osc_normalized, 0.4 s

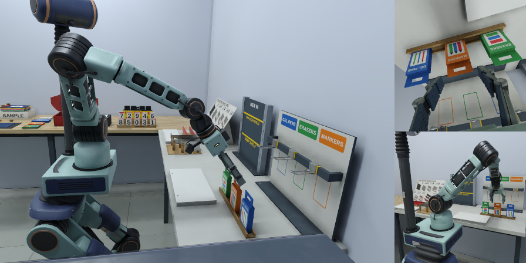R 536 -235 144, 59 0 -81, 0 100 -1, 78. Base. Camera 233 -978 505, 20 94 -26, 98 -20 5

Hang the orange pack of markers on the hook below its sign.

[0.022, 0.004, -0.313, 0.014, -0.003, 0.001, -0.13, 0.000, 0.000, 0.000]
